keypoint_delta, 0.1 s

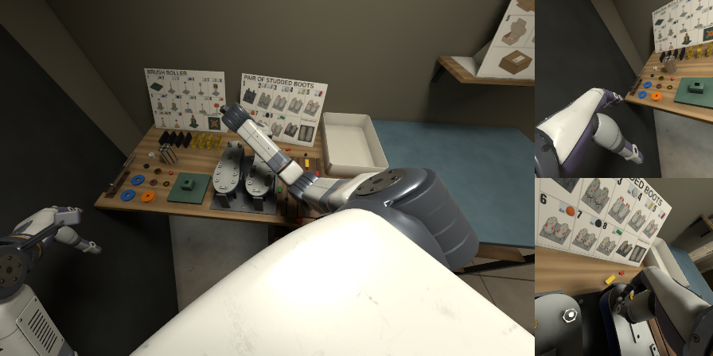R -32 540 564, 0 100 0, 72 0 69, 4, tips 16 33 124, 16 59 125, 7 45 63, -10 42 56, -22 42 51. L -437 419 146, -5 98 20, 69 18 -70, 96, tips 15 12 123, 21 -106 124, 4 -106 125, -13 -107 122, -28 -104 102. Base. Head -40 54. Camera 672, 0 81 58, 100 0 0

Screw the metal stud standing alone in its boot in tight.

R500499500503500503496500497t500499500i500501500m500500501r500500500l501500500 L500500500 B500500500
